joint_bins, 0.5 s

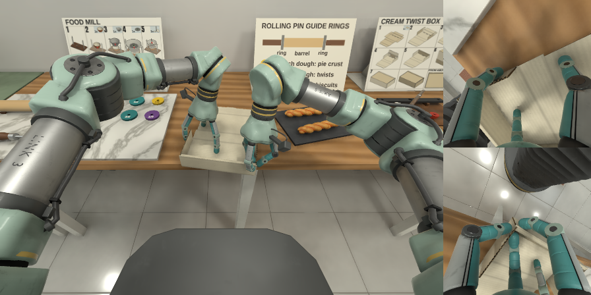R joints 82 27 -73 100 -128 129 121, 457 -89 41, -22 8 -97, 6 100 7, 14, tips 0 -19 141, 19 1 144, -7 -3 135. L joints 99 6 -107 62 -117 115 7, 585 78 26, -9 24 -97, 98 -14 -13, 118, tips 0 82 147, 32 -18 153, -71 -41 146. Torso joints 246. Base. Head 0 46. Camera 122 -1 464, 68 0 -73, 0 -100 0

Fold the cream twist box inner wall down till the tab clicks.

131 130 129 129 129 129 127 0 128 127 128 126 131 127 126 128 130 128 128 128 128 128 128 128 215 128 130 128 134 125 129 127 128 128 128 128 128 128 128 128
